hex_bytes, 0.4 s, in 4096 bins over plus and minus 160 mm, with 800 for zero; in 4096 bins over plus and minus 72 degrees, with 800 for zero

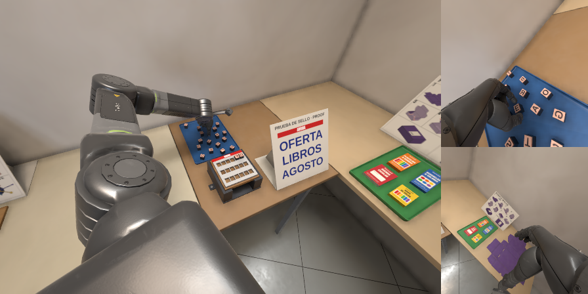R 567 -21 82, 0 100 0, 79 0 61, 96, tips 15 -12 123, 21 106 124, 4 106 125, -13 107 122, -28 104 102. L -58 591 668, 1 100 0, 8 0 -100, 13, tips 15 -27 124, 15 -67 126, 6 -43 74, -10 -40 66, -22 -39 60. Base. Head 52 47. Camera 625, 0 73 69, 100 0 0

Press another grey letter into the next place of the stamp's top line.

8008008008008008000008008008008008008008008008008008008008008008008027FA820800800800F7F8017B57F18018387F5800800800800800800800800800800800800800800
